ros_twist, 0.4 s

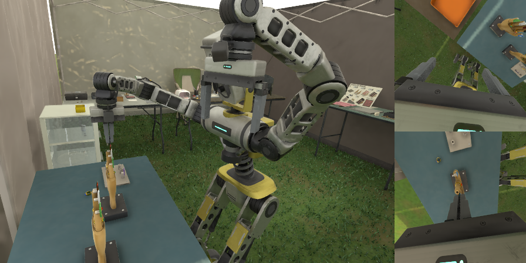R 510 -159 284, 0 0 -100, -99 15 0, 3. L 390 330 478, 0 0 -100, 28 -96 0, 110. Base. Camera 716 672 612, -55 -76 -33, -82 57 5

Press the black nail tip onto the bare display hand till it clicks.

right_twist: {linear: {x: -0.001, y: 0.000, z: -0.012}, angular: {x: 0.00, y: 0.00, z: 0.00}}
right_gripper: {position: 0.000}
left_twist: {linear: {x: 0.000, y: 0.000, z: 0.000}, angular: {x: 0.00, y: 0.00, z: 0.00}}
left_gripper: {position: 0.110}
cmd_vel: {linear: {x: 0.000, y: 0.000}, angular: {z: 0.000}}
